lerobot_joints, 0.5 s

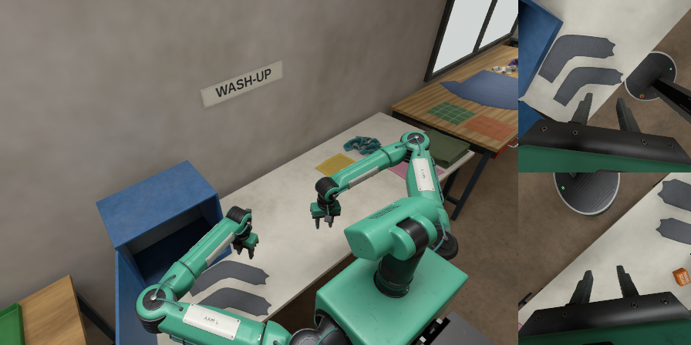R joints 109 48 -109 128 -83 78 -72, 441 -181 332, 0 1 -100, 51 86 0, 42. L joints 97 40 -96 111 -86 87 9, 532 153 332, -1 1 -100, -88 -48 0, 42. Torso joints 767. Base. Camera -92 432 1326, 65 -40 -65, -58 -81 -8
{"right_j1.pos": 108.8, "right_j2.pos": 47.8, "right_j3.pos": -108.9, "right_j4.pos": 128.2, "right_j5.pos": -83.0, "right_j6.pos": 78.3, "right_j7.pos": -71.7, "right_grip.pos": 38, "left_j1.pos": 97.0, "left_j2.pos": 40.1, "left_j3.pos": -96.3, "left_j4.pos": 111.1, "left_j5.pos": -85.6, "left_j6.pos": 86.8, "left_j7.pos": 9.3, "left_grip.pos": 39, "t1.pos": 767.4, "forward.pos": 0.0, "left.pos": 0.0, "turn_left.pos": 0.0}

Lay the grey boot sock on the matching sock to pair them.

{"right_j1.pos": 108.8, "right_j2.pos": 47.8, "right_j3.pos": -108.9, "right_j4.pos": 128.2, "right_j5.pos": -83.0, "right_j6.pos": 78.2, "right_j7.pos": -71.7, "right_grip.pos": 38, "left_j1.pos": 97.0, "left_j2.pos": 40.0, "left_j3.pos": -96.3, "left_j4.pos": 111.1, "left_j5.pos": -85.6, "left_j6.pos": 86.9, "left_j7.pos": 9.3, "left_grip.pos": 39, "t1.pos": 767.4, "forward.pos": -1.6, "left.pos": 11.5, "turn_left.pos": 0.0}
